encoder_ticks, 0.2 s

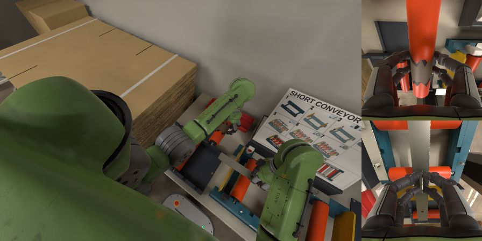R joints -13 -44 85 74 114 155 -54, 388 -125 163, -1 0 -100, -100 0 1, 0, tips 18 -9 145, 18 6 146, -18 7 146, -18 -9 146. L joints -13 -9 88 26 49 -132 151, 523 100 170, 0 -1 -100, -1 -100 1, 42, tips 19 29 146, 18 -29 146, -18 -29 146, -18 29 146. Torso joints 760. Base. Camera 92 47 789, 44 33 -83, 60 -80 0
1901,1551,3015,2891,3341,3815,1439,0,18,-9,145,18,6,146,-18,7,146,-18,-9,146,1904,1948,3052,2338,2603,542,3766,42,19,29,146,18,-29,146,-18,-29,146,-18,29,146,760,0,0,2048

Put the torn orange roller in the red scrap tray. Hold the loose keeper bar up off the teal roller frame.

1895,1557,3016,2884,3338,3817,1443,0,18,16,130,18,-30,119,-18,-28,121,-18,29,119,1909,1951,3050,2337,2605,542,3761,28,18,1,134,18,10,129,-18,11,128,-18,-10,128,760,0,-1,2048
